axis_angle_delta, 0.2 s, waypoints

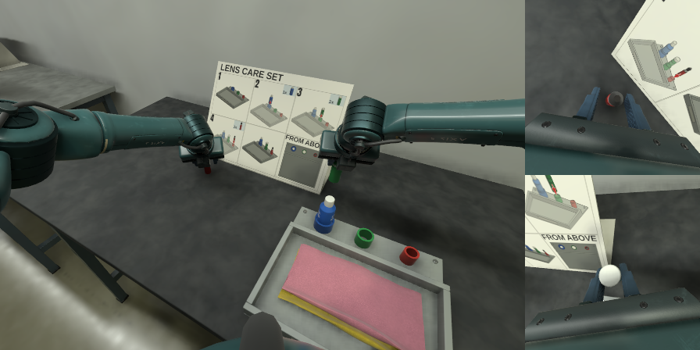R 579 -185 135, 57 -11 -82, -21 -98 -1, 27. L 698 171 46, 56 12 -82, 20 -98 -1, 44. Base. Head 0 41. Camera 114 0 497, 75 0 -66, 0 -100 0

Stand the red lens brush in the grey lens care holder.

right position: 0.0 0.0 0.0; gripper: 0.0
left position: 0.0 0.0 0.0; gripper: 0.4
base: 0.0 0.0 0.0
